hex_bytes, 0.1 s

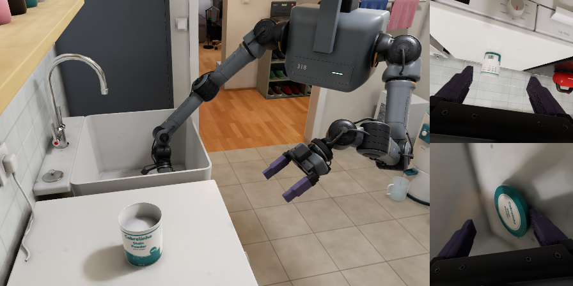R -183 915 1149, 18 68 -71, -17 74 65, 94. L 174 517 713, -78 56 -29, 35 0 -94, 94. Base. Camera 1525, 1 49 87, 100 -2 0

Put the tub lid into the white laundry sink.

8087F1794800800800000800800800800800800000800800800
